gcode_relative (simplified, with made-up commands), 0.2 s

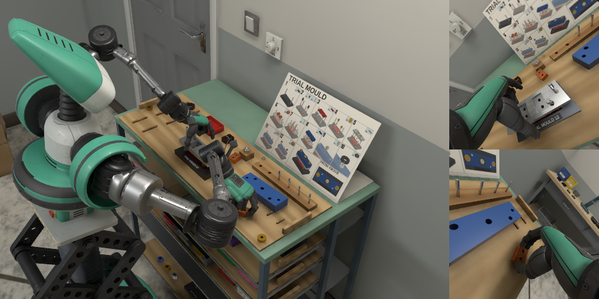R 423 -298 33, -1 -1 -100, 36 -93 0, 36, tips 15 21 125, 23 71 125, 6 71 125, -10 42 56, -22 42 51. L 470 0 100, 0 0 -100, -100 1 0, 69, tips 15 11 123, 15 -102 124, 6 -44 75, -10 -40 66, -21 -39 59. Base. Camera -306 -1141 1121, 49 63 -61, 79 -61 0

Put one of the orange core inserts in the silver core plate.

T1 G91 G1 X1.4 Y9.1 Z16.8 A0.2 B-0.1 C2.5 S21.0
T2 G91 G1 X13.4 Y11.4 Z14.1 A0.0 B0.0 C-7.7 S49.8
T2 M100 (thumb) 0.1 -11.1 0.7
T2 M100 (index) 0.0 10.7 0.1
T2 M100 (middle) 0.1 -0.7 -1.1
